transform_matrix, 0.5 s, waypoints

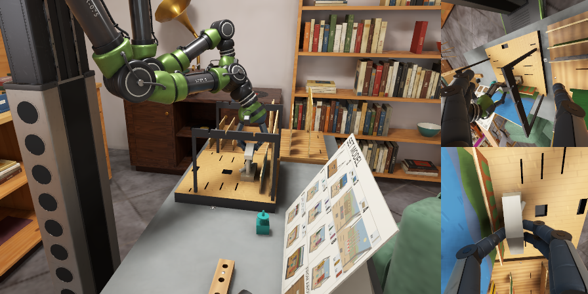R 448 178 118, -2 1 -100, -100 1 2, 21, tips 0 -19 144, 12 19 146, -12 19 146. L 318 379 249, 0 -56 -83, 36 77 -53, 126, tips 0 75 146, 12 -74 147, -12 -75 147. Base. Camera 564 -845 529, -19 91 -38, 98 21 0
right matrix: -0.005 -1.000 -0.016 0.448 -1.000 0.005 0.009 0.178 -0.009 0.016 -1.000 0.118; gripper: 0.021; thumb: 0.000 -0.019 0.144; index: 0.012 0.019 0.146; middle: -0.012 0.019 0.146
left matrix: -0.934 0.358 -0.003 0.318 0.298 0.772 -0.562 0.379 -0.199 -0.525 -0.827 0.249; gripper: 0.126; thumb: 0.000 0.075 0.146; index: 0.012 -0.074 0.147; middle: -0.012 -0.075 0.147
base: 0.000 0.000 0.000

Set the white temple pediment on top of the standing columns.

right matrix: -0.005 -1.000 -0.016 0.448 -1.000 0.005 0.010 0.178 -0.010 0.016 -1.000 0.117; gripper: 0.036; thumb: 0.000 -0.029 0.145; index: 0.012 0.029 0.146; middle: -0.012 0.028 0.146
left matrix: -0.934 0.358 -0.003 0.318 0.298 0.772 -0.561 0.379 -0.199 -0.525 -0.828 0.249; middle: -0.012 -0.074 0.147
